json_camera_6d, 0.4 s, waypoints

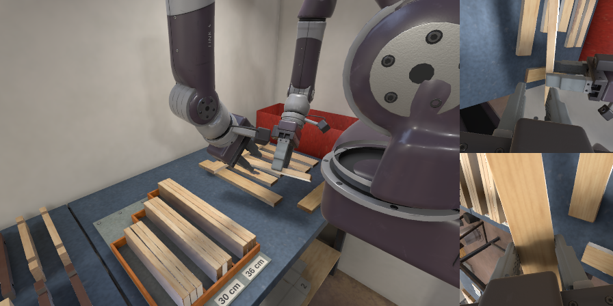R 138 40 645, -30 95 -11, 40 23 89, 46. L 50 15 550, 48 43 76, 51 -85 16, 28. Base. Camera 456, -2 -90 -44
{"right": {"position": [0.138, 0.040, 0.645], "rotation": [-0.867, -0.217, 0.449, 0.402, 0.229, 0.886], "gripper": 0.046}, "left": {"position": [0.050, 0.015, 0.550], "rotation": [-0.712, -0.311, 0.630, 0.510, -0.846, 0.159], "gripper": 0.028}, "base": [0.000, 0.000, 0.000]}

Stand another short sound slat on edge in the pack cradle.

{"right": {"position": [0.139, 0.055, 0.594], "rotation": [-0.710, -0.312, 0.631, 0.504, 0.401, 0.765], "gripper": 0.036}, "left": {"position": [0.079, 0.028, 0.583], "rotation": [-0.714, -0.302, 0.631, 0.484, -0.865, 0.133], "gripper": 0.028}, "base": [0.000, 0.000, 0.000]}
